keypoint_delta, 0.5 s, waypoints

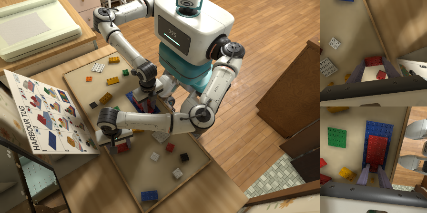R -35 772 481, 0 100 0, 82 0 58, 31. L -155 784 285, 0 100 0, -94 0 -34, 63. Base. Camera 816, 2 84 54, 100 -2 0

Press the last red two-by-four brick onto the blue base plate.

R500506500508501505493501494 L500500499510500504491500498 B500500500
